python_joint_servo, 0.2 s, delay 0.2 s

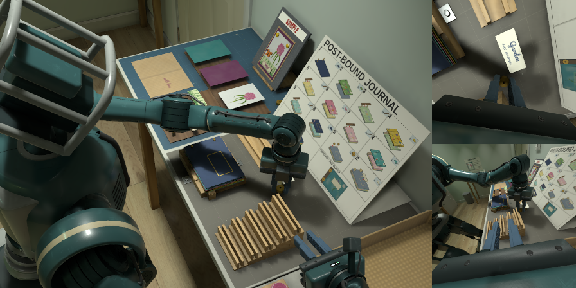R joints 32 46 0 88 -60 100 -63, 448 -275 182, 1 95 -30, 100 1 4, 18. L joints 69 -6 -57 57 52 -106 -73, 536 -35 37, 1 1 -100, 82 -57 0, 19. Torso joints 301. Base. Camera 63 -718 1021, 28 65 -71, 92 -39 0
right.servo_j([0.563, 0.802, -0.004, 1.536, -1.039, 1.742, -1.102])
right.gripper.move(0.018)
left.servo_j([1.209, -0.099, -0.994, 1.003, 0.902, -1.844, -1.277])
left.gripper.move(0.019)
torso.move(0.301)
base.move(0.000, 0.000, 0.000)

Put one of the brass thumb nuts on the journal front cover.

left.servo_j([1.331, 0.172, -1.101, 1.389, 1.235, -1.942, -0.769])
left.gripper.move(0.000)
